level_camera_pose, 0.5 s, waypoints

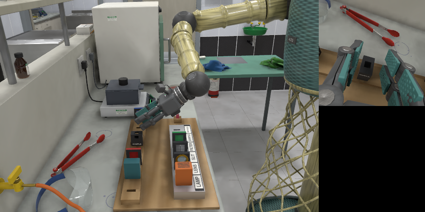R -71 447 885, -83 56 0, -1 -1 100, 41. Camera 580, -1 41 91, 100 3 0
R482612471417556500499499600041

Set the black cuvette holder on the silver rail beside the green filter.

R475628471
